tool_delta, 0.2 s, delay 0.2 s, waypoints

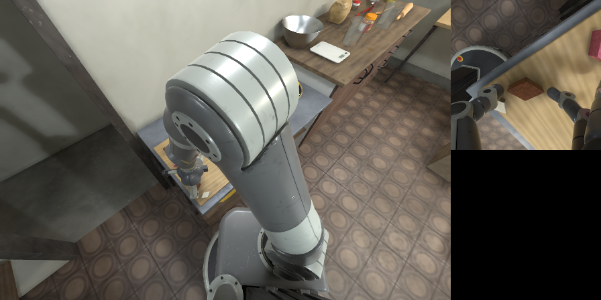R -130 740 298, 0 100 3, -10 -3 99, 75, tips 0 -50 176, 30 122 160, 0 48 178, -30 124 157. Camera 783, 0 84 54, 100 0 0

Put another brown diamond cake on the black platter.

R500501500500501501485t500508500i500503497m500492500r500500500
